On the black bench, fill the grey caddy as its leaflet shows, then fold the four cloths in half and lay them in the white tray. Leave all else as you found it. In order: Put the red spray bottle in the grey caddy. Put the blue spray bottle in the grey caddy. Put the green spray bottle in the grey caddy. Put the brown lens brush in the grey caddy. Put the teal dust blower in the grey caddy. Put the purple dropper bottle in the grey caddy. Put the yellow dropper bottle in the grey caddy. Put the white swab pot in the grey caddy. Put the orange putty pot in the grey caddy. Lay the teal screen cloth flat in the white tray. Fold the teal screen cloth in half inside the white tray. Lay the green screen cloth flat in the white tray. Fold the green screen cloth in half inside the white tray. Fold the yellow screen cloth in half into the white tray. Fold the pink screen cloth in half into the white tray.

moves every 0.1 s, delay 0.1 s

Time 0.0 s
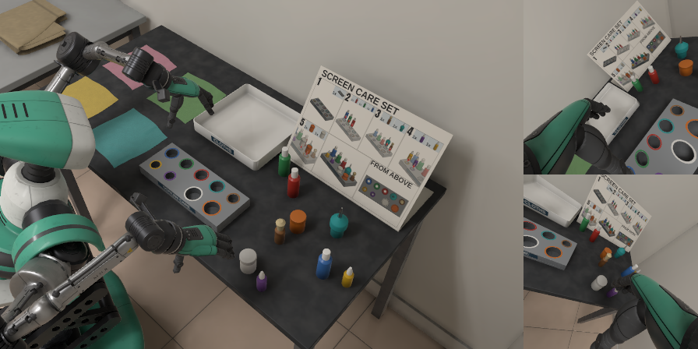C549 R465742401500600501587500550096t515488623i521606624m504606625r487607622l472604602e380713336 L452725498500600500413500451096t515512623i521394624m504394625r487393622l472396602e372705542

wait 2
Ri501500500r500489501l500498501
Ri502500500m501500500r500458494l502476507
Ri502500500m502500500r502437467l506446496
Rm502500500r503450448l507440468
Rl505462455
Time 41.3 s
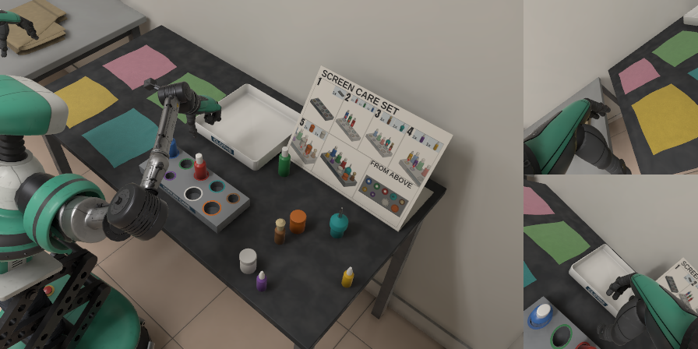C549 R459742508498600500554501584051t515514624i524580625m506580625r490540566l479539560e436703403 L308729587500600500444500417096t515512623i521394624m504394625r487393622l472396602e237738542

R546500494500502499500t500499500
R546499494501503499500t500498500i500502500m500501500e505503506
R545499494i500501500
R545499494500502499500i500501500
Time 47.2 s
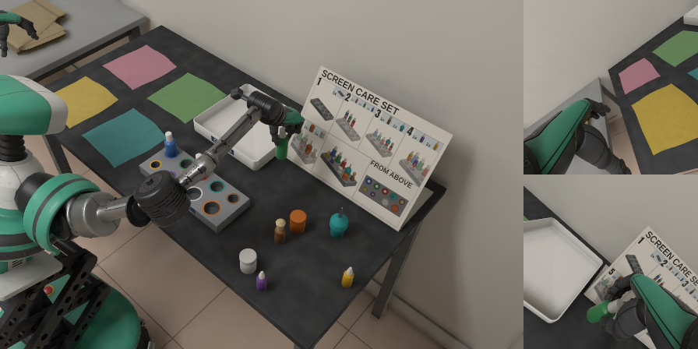C549 R512745501500600500560500580027t515526624i524567625m506568625r490543556l478542551e445710416 L308729587500600500444500417096t515512623i521394624m504394625r487393622l472396602e237738541

R458498508500494501500
R457500508500493501500
R457500508500493500500
R457500508500494500500e494497490
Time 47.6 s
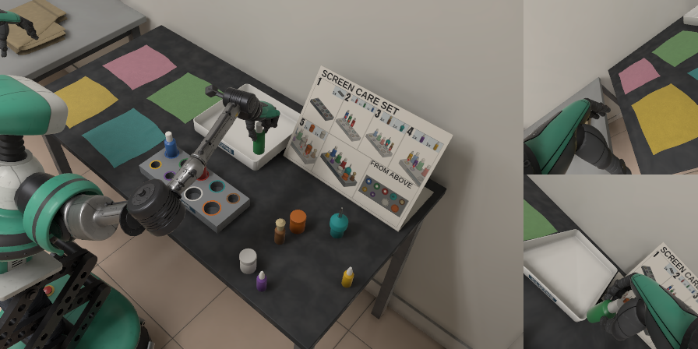C549 R497744504500600500554500584027t515526624i524567625m507568625r490543556l478542551e443709410 L308729587500600500444500417096t515512623i521394624m504394625r487393622l472396602e237738541

R457500509500494501500e493495493
R457500509500493501500
R456500509500493501500
R457499508500493500500
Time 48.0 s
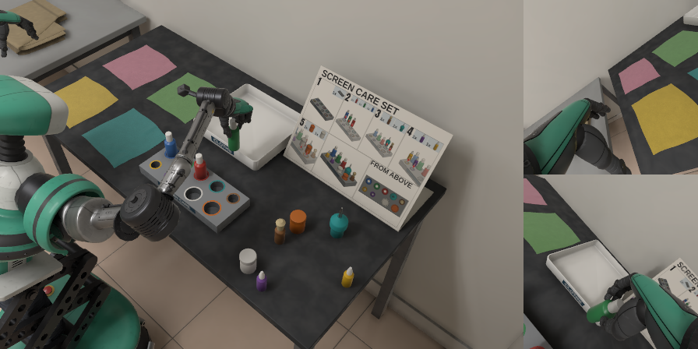C549 R476744508500600500544500590027t515526624i524567625m507568625r490543556l478542551e441708406 L308729587500600500444500417096t515512623i521394624m504394625r487393622l472396602e238738542

R457499506500494500500
R458500500500495501500
R460501493500496501500
R463501483
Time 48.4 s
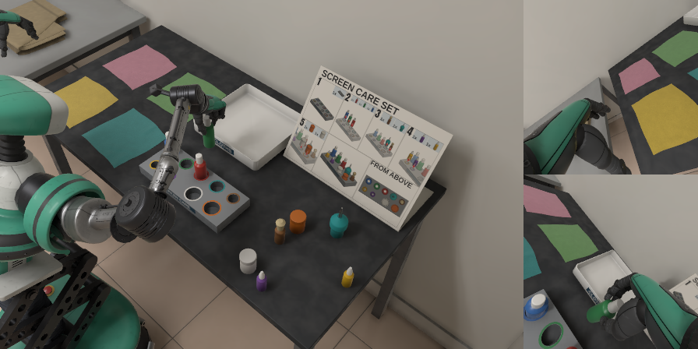C549 R458744510500600500536500593027t515526624i524567625m507568625r490543556l478542551e439707404 L308729587500600500444500417096t515512623i521394624m504394625r487393622l472396602e238738542

R466502477
R476506481t502514497i499492498m499493497
R487511489
R495516495
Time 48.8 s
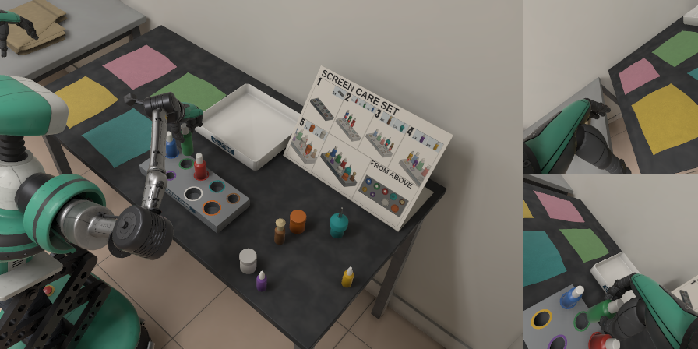C549 R445744504500600501534499594027t515526624i524567625m506568625r490543556l478542551e438713396 L308729587500600500444500417096t515512623i521394624m504394625r487393622l472396602e238738542

R499518498
R500515499
R500510500
R500505500
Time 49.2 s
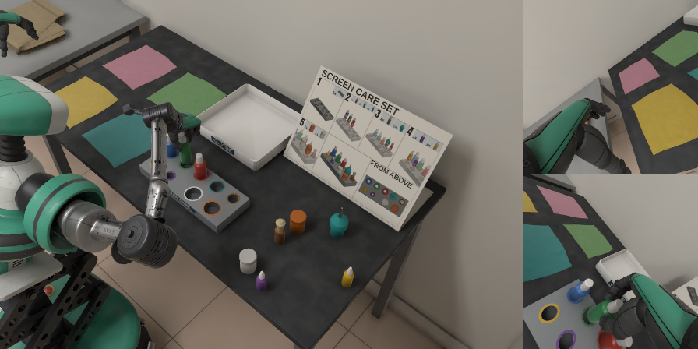C549 R443752502500600500534500594027t516526624i524567625m506568625r490543556l478542551e440718394 L308729587500600500444500417096t515512623i521394624m504394625r487393622l472396602e237738542

hold
hold
hold
R500500499
R500501499499500501500
